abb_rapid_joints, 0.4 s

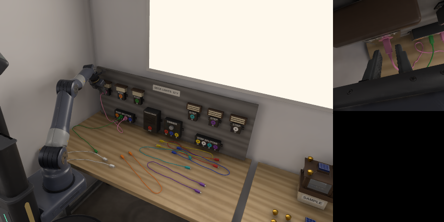R joints -23 50 37 -12 67 25, 717 234 247, 48 0 -88, 0 -100 0, 28. Torso joints 425. Base. Camera -563 -925 1037, 78 38 -49, 46 -89 4
MoveAbsJ [-23.0,49.7,37.5,-11.7,66.5,25.1], vmax, fine, tool0;
g_MoveTo 27.8;
Set_torso [424.5];
Set_base [0.0,0.0,0.0];

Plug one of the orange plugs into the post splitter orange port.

MoveAbsJ [-25.5,33.6,59.3,-12.3,61.3,27.5], vmax, fine, tool0;
g_MoveTo 30.0;
Set_base [0.1,0.0,0.0];
